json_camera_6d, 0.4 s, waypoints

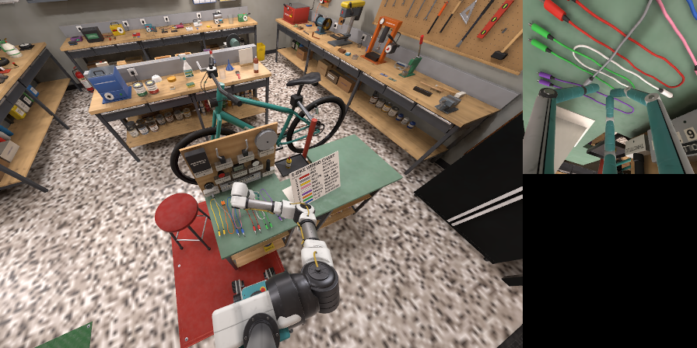R -28 197 1213, 33 38 87, -44 -75 49, 15, tips 0 -29 199, 6 3 200, -6 3 200. Base. Camera 1166, -1 -59 -80
{"arm": {"position": [-0.028, 0.197, 1.213], "rotation": [-0.836, 0.544, 0.080, -0.441, -0.750, 0.494], "gripper": 0.015, "thumb": [0.000, -0.029, 0.199], "index": [0.006, 0.003, 0.200], "middle": [-0.006, 0.003, 0.200]}, "base": [0.000, 0.000, 0.000]}

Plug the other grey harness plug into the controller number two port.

{"arm": {"position": [0.027, 0.211, 1.225], "rotation": [-0.876, 0.360, 0.322, -0.163, -0.847, 0.506], "gripper": 0.016, "thumb": [0.000, -0.029, 0.199], "index": [0.006, 0.003, 0.200], "middle": [-0.006, 0.003, 0.200]}, "base": [0.000, 0.000, 0.000]}
